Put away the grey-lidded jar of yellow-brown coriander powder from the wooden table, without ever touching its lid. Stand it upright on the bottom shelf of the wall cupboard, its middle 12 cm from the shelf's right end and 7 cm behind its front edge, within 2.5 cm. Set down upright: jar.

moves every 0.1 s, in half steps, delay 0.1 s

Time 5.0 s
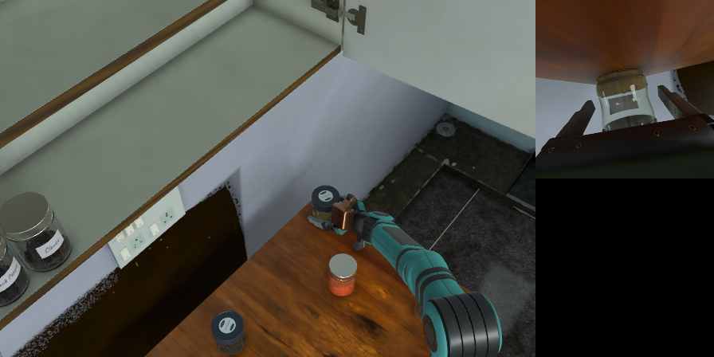C551 R525851510441544567425500434110

hold
R498496498500500502462
hold
hold
R500498498
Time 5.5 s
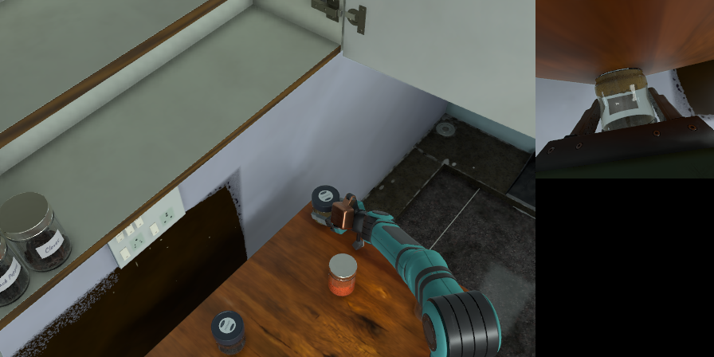C551 R525851510440544567425500434078

hold
R500498498500500500493
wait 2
R500490498
R500480498
R499458496
R498438492
R499412486
R498392480
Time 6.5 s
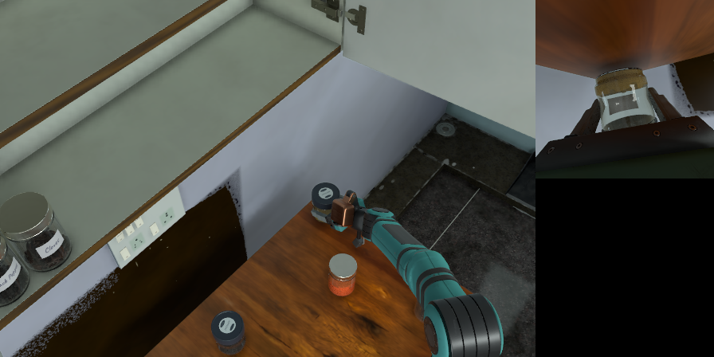C551 R525847510440544567425500434078

R497372472502498500500
R495362464
R494356456
R493354451500502500500
R494356446500504500500
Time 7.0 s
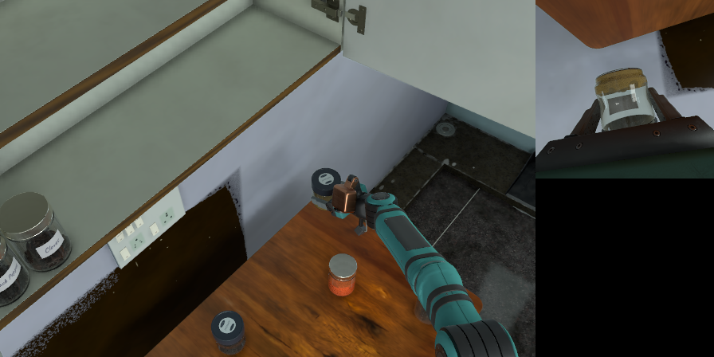C551 R524823505440544567426500433078

R493356444500506500500
R495358442500508500500
R495358440500510500500
R492360438502510500500
R492360436502512500500
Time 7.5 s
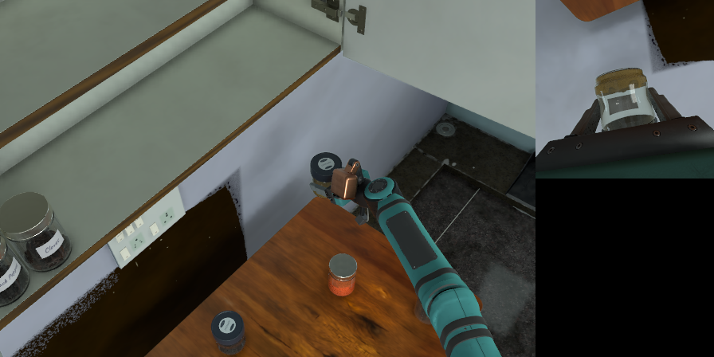C551 R523795495443544569423500436078

R493362434502512500500
R493362434500514502500
R493362432500514502500
R493362434500514502500
R491362432500514500500
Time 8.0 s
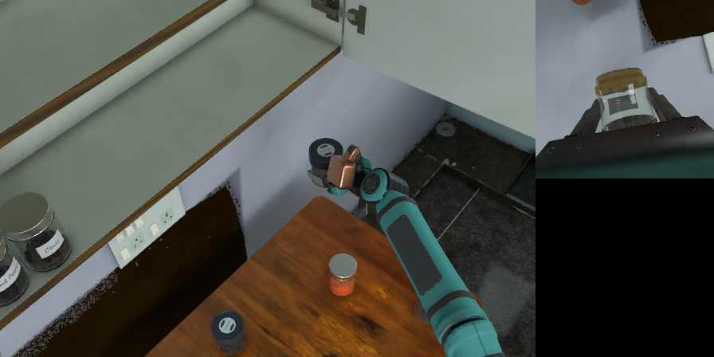C551 R522768482449544574418500443078

R493360434500514500500
R491360434502512500500
R493362434502512500500
R491362434502512500500
R492360436500510500500
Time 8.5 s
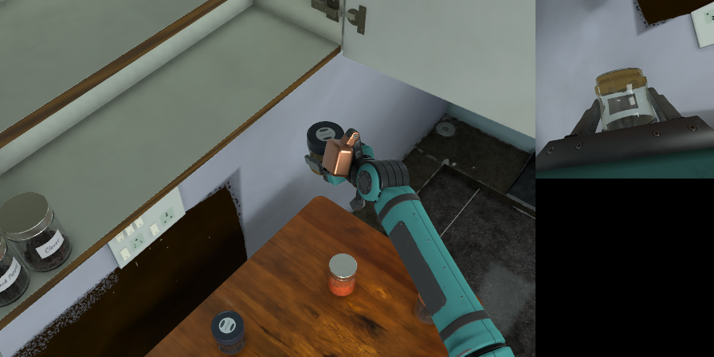C551 R520741470456544578413500450078

R490360439500508502500
R489358443500506502500
R489358445500506502500
R488356449
R489358455502502500500
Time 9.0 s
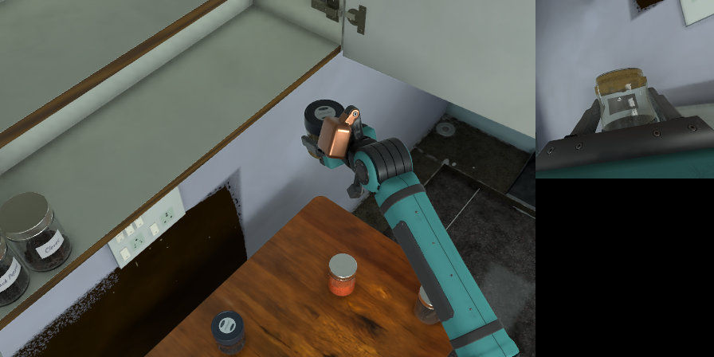C551 R519713458460544580410500456078

R489362463502500500500
R490372471
R490384480
R491404487500498500500
R493422493
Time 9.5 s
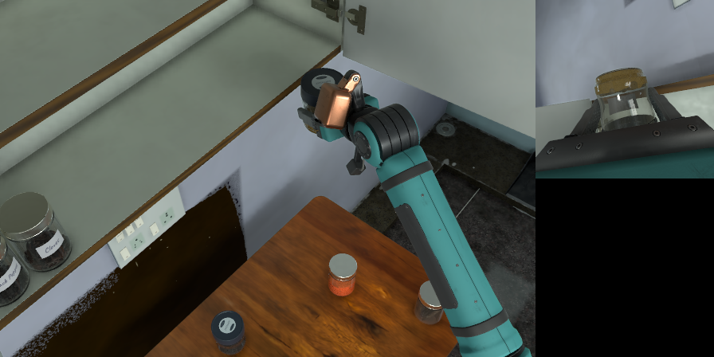C551 R517687451461544581410500457078

R495444497
R497460496
hold
hold
R499494496
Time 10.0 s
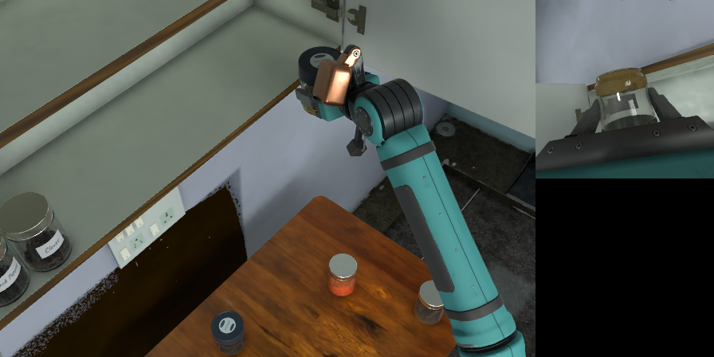C551 R516676451460544580410500456078

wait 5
R499498494
hold
hold
R494494503
R489490514
R478484535
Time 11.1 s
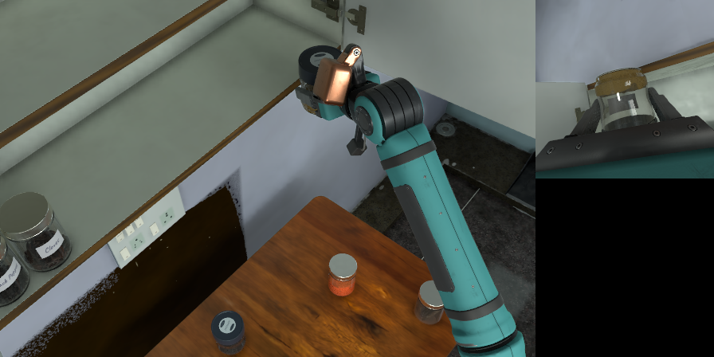C551 R516676451460544580410500456078

R468482557
R455484584
R446488602
R443496609
R445500604
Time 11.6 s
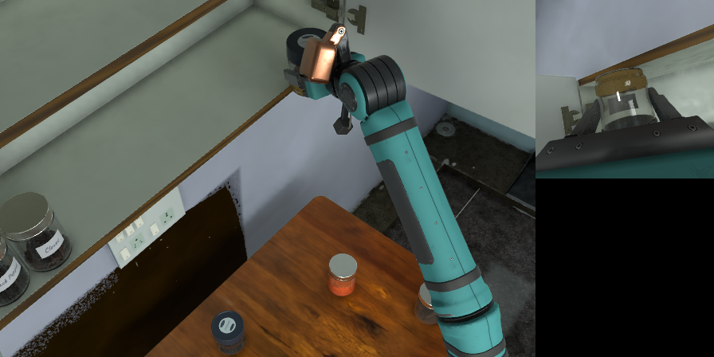C551 R510673463460545580410500456078

R450504591
R458506579
R465510564
R473514552
R480514534
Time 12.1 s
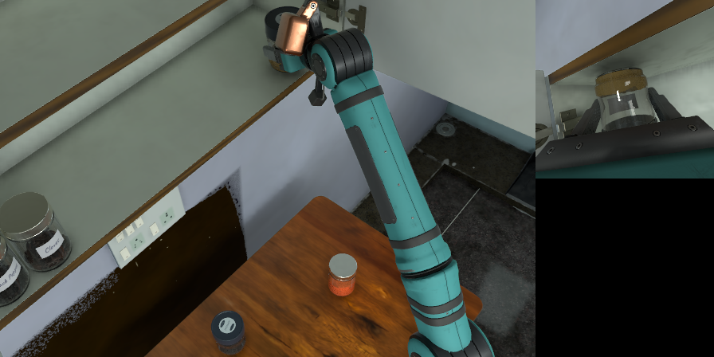C551 R501674482460545580410500456078

R486514521
R492512510
R494510503
hold
hold
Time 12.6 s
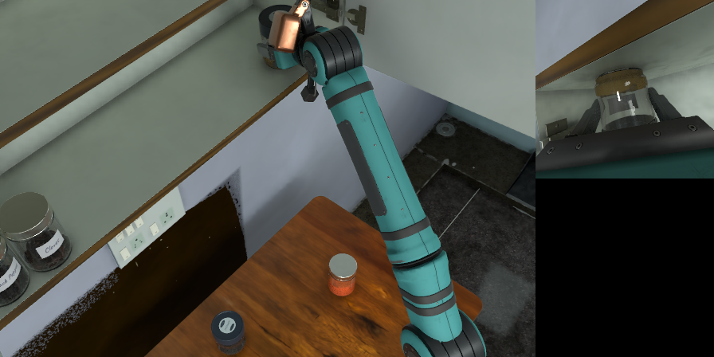C551 R498677488460544581410500456078

R498502498
hold
hold
R498502498500500500532
hold
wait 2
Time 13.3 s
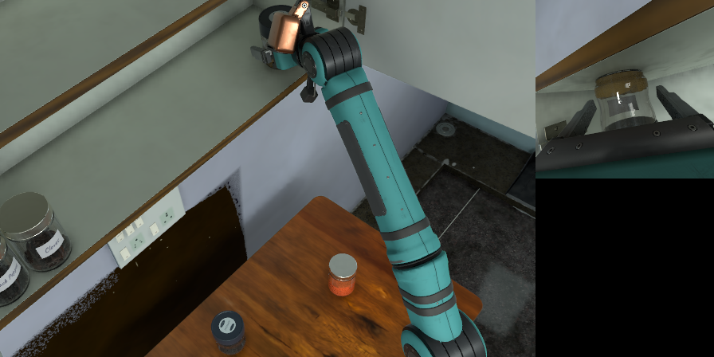C551 R498678488460544580410500456110

R502496491
R504498487
R509496474
R516494458
R527490440
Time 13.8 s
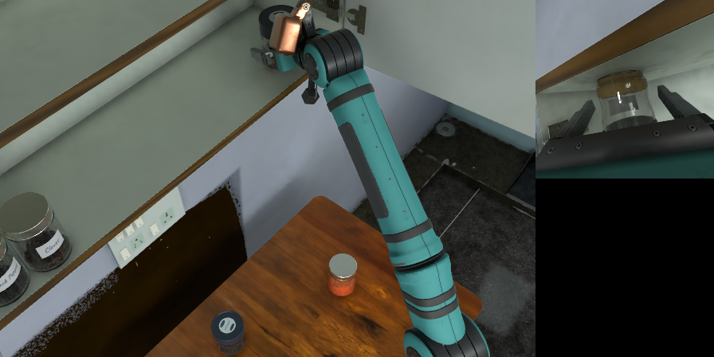C551 R498678486460544580410500456110

R536486422
R543482408
R548480399
R546478400
R542480410
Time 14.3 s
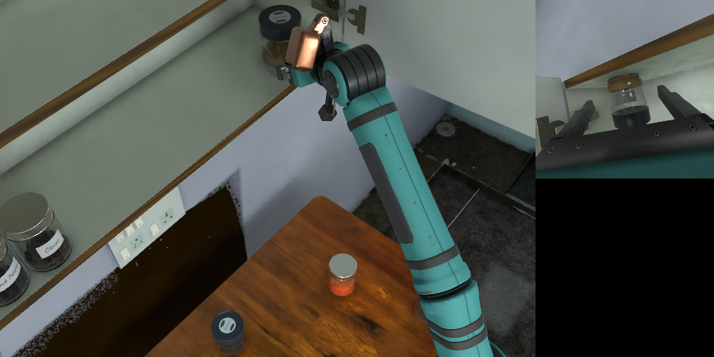C551 R506675470460544581410500456110

R531484429
R523488449
R512492467
R506494480
hold
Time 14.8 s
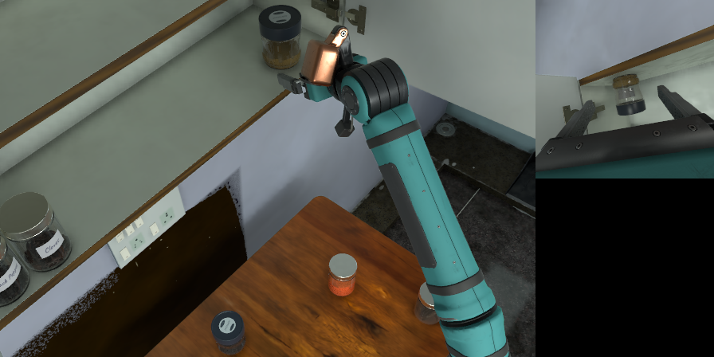C551 R512673459460544581410500456110

hold
hold
hold
hold
hold
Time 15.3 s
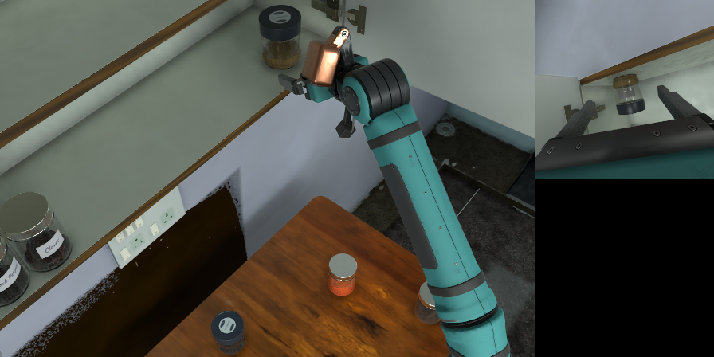C551 R512672458460544581410500456110

hold
hold
hold
hold
hold
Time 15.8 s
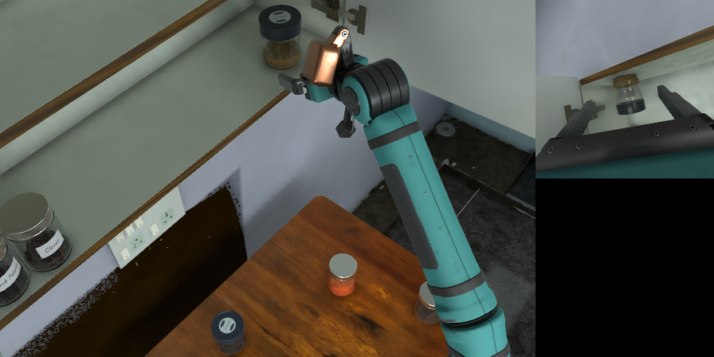C551 R512672458460544580410500456110

done
